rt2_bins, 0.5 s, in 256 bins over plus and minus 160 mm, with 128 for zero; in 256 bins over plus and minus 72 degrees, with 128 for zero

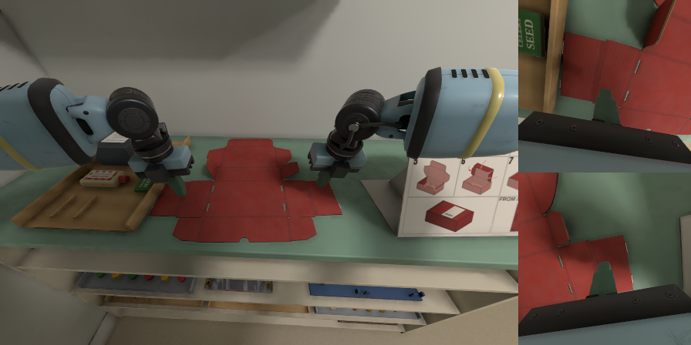R 579 -148 47, 19 7 -98, 5 -100 -6, 0. L 524 216 52, 7 -8 -99, 7 -99 8, 0. Base. Camera 223 4 379, 76 4 -65, 5 -100 0

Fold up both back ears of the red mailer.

0 182 150 112 150 109 122 255 194 134 126 108 117 131 255 128 128 128
